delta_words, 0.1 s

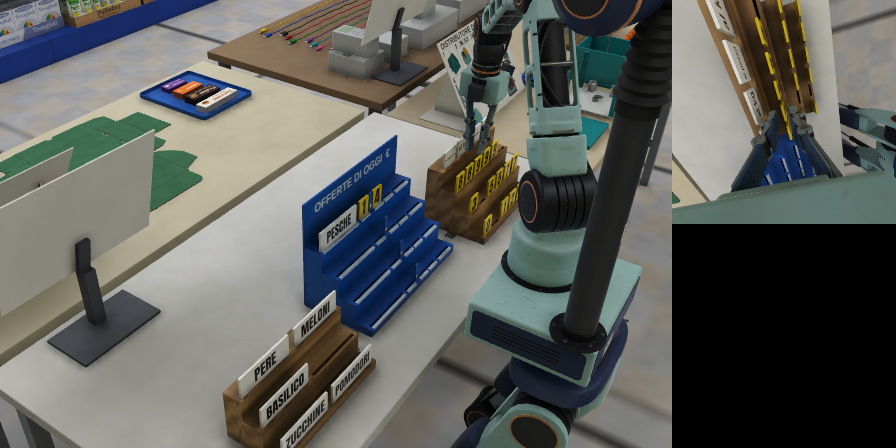R 338 838 1537, 0 100 0, 82 0 -57, 19. Base. Camera 1049, 0 57 82, 100 -1 0

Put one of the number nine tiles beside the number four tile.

R right 14 down 24 away 25 tipaway 1 B500500500
